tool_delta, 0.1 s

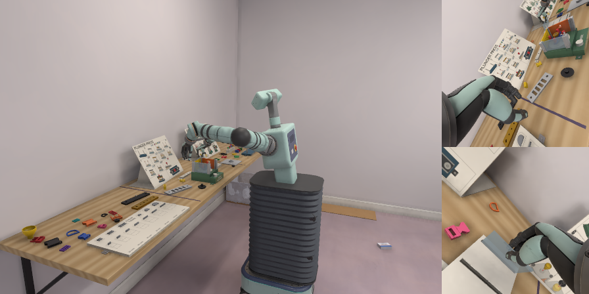R -157 619 2328, 0 100 0, -92 0 38, 0, tips 13 33 104, 20 45 106, 5 45 105. L -182 436 1624, 0 100 0, 62 0 -78, 23, tips 12 -22 105, 20 -57 105, 6 -57 105. Base. Camera 687, 0 22 97, 100 -1 0

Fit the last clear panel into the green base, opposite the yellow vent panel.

R500500489t501510496i499494498m500494497 L500500500500500500499t500500500m500500500
